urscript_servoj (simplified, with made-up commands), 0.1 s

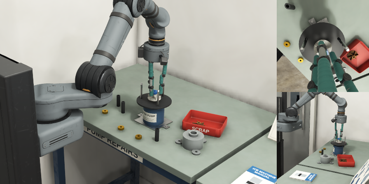R joints 36 -50 37 88 -17 65 -108, 585 12 143, -1 0 -100, 97 25 -1, 34. Torso joints 819. Base. Camera -686 -1116 912, 66 63 -42, 70 -72 2
servoj([0.6224, -0.8736, 0.6510, 1.5320, -0.3022, 1.1307, -1.8805])
rq_move(186)
set_torso([0.819])
set_base([0.000, 0.000, 0.0000])

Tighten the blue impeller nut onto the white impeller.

servoj([0.6240, -0.8780, 0.6529, 1.5283, -0.3061, 1.1341, -2.1825])
